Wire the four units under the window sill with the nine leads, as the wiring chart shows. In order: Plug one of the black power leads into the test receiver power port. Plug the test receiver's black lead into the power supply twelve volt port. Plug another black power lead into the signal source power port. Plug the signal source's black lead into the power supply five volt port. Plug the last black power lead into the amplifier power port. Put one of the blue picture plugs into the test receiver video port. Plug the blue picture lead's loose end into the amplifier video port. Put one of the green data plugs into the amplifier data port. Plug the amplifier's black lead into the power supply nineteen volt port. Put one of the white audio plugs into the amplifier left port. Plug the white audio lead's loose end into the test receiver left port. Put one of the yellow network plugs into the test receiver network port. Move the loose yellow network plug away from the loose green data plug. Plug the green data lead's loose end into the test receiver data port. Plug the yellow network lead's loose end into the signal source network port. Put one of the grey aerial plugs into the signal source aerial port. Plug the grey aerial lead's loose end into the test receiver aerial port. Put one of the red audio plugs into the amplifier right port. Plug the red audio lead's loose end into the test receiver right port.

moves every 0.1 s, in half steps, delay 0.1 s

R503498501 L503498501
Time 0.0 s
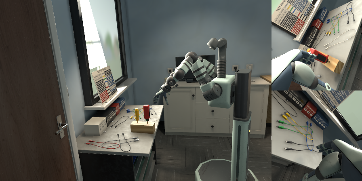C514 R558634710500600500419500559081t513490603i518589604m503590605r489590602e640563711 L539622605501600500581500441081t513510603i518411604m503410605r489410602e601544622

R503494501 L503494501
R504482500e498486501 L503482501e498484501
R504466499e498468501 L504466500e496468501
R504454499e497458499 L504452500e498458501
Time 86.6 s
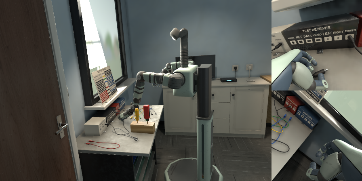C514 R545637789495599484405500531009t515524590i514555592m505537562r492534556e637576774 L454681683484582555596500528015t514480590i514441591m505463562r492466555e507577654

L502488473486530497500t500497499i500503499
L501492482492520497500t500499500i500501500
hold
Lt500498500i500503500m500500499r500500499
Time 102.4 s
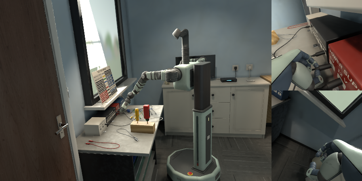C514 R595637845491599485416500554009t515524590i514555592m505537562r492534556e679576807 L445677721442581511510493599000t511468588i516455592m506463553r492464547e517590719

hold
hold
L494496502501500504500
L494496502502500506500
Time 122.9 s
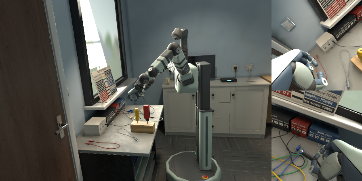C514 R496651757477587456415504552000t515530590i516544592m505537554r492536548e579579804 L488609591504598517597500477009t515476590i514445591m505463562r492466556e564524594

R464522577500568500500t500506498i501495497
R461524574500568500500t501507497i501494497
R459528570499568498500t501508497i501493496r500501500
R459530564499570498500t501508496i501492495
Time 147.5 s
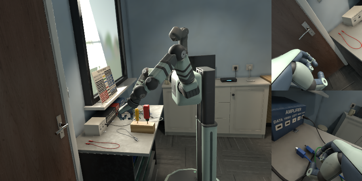C514 R474678736452587515531500595009t514524590i514555592m505536562r492534555e520579705 L479609505502598518599500486009t515476590i514445591m505463562r492466556e555524516

R472502516508510488500
R464502519510512487500
R462502519512512487500
R464502519512512487500
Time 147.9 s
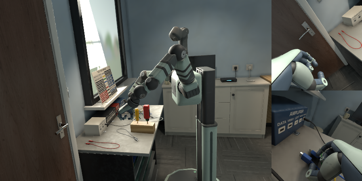C514 R468679740461589524537492592013t514522590i514558592m505536562r492534555e514584699 L479609505503598518599500486009t515476590i514445591m505463562r492466556e555524516

R468502517510512487500
R478506511505508491500
R491512506503504497500
R499516503
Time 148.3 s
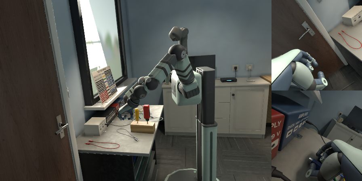C514 R462681743471590531543483589013t514522590i514558592m505536562r492534555e509598686 L479609505502598518599500486009t515476590i514445591m505463562r492466556e555524516

R503516501
hold
hold
R502498499
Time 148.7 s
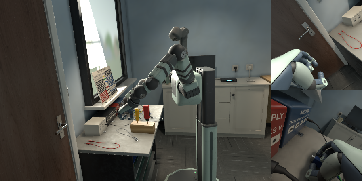C514 R462683743470590532543483589013t514522590i514558592m505536562r492534555e509601685 L479609505502598518599500486009t515476590i514445591m505463562r492466556e555524516

hold
Rt500502500i500498500
R503498503t500505500i500495500
R507498506i500495500
Ri501495500
Ri501495500
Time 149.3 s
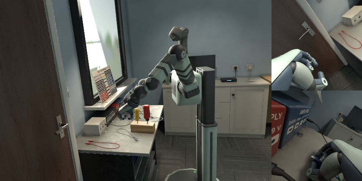C514 R462683744471590532543483588007t514526590i515554592m505536562r492534555e509601685 L479609505502598518599500486009t515476590i514445591m505463562r492466556e555524516

Rt500501500i501495500
Rt500501500i500495500
Rt500502500i500495500
Rt500499500i500499500
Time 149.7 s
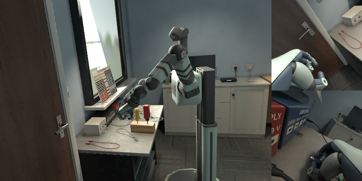C514 R462683744470590532543483589003t514527591i515548592m505536562r492534555e509601686 L479609505502598518599500486009t515476590i514445591m505463562r492466556e555524516

R502498499t500501499i500498498m500500499
Rt501503498i501496497m500500497r500500497
Ri501497498
R502498499t501504499i501496499m500500497
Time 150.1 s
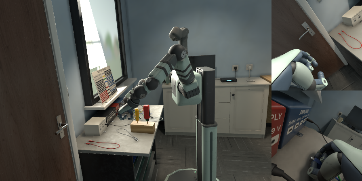C514 R462683744470590532543483589002t515527590i515547591m506536560r492534554e509601686 L479609505502598518599500486009t515476590i514445591m505463562r492466556e555524516

R490496497500498500500t500504499m500500497r500500498
R481496495r500500498
R478496494497494503500i500496498m500500497r500500498
R479496496495490504500r500500498
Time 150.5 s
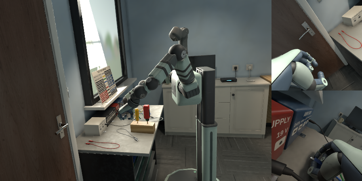C514 R458683743469590530541484590002t514527590i516547592m506536557r492534551e509603683 L479609505502598518599500486009t515476590i514445591m505463562r492466556e555524516

R482498499491488504500
R484500498489486504500
R491500499t500501500i500499500
Rt500499500i500501500m500500501r500500501
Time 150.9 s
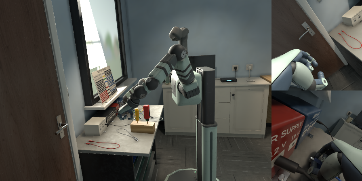C514 R454683742465591522534490593002t514527590i515547592m506536555r492534549e509600686 L479609505502598518599500486009t515476590i514445591m505463562r492466556e555524516

hold
Rt500499500i500501500
Rt500499500i500501500
Rt500496500i500503500
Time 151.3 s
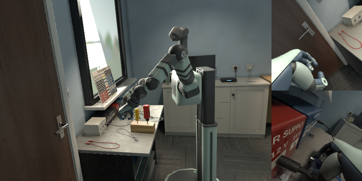C514 R454683742465591522534490594004t514526590i515549592m506536556r492534550e509600686 L479609505502598518599500486009t515476590i514445591m505463562r492466556e555524516

Rt500493501i499508499m500500502r500500502
Rt500494500i499509499m500500504r500500503
Rt500497500m500500504r500500504
Rt500501500m500500504
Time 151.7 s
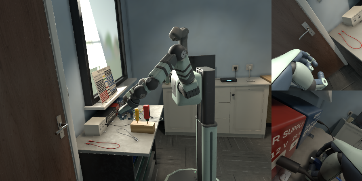C514 R454683742465591522534490594014t514520591i514556591m506536559r492534553e509600686 L479609505502598518599500486009t515476590i514445591m505463562r492466556e555524516

Rr500500502
Rt500501500
hold
R502496499
R502484499
R506474500
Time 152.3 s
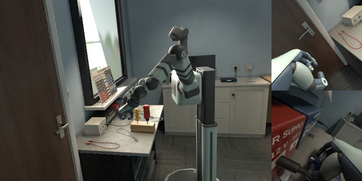C514 R454683742465591522534490594014t514521591i514558591m506536562r492534555e509600686 L479609505502598518599500486009t515476590i514445591m505463562r492466556e555524516

R520478496498500505500
R533486491496500510500t500501500i500498500
R540490488496500510500i500499500
R542492487496498510500t500503499i500497499m500500499r500500499
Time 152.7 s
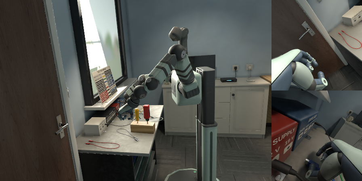C514 R457679741461590521534493594014t514521591i514558591m506536562r492534555e511590692 L479609505502598518599500486009t515476590i514445591m505463562r492466556e555524516

R540494488496498512500t500501500i500499500m500501500r500500501
R537496490496500510500
R521496494496500506500t500502499i500498499m500500499r500500499
Rt501500500i500499500m500500501r499500500
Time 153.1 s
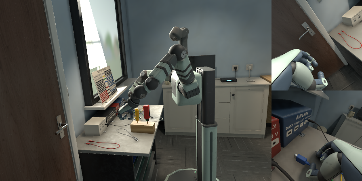C514 R466677738454587518534499594011t514523590i514556591m506537562r492534556e515583700 L479609505502598518599500486009t515476590i514445591m505463562r492466556e555524516

Rt500500499r499500500
Rt500502500i500497500m500500499r500500499
R500500500t500500501i500500501m499500500r501500500
R492506501500498500500t500503500i500498500m500500499r501500499
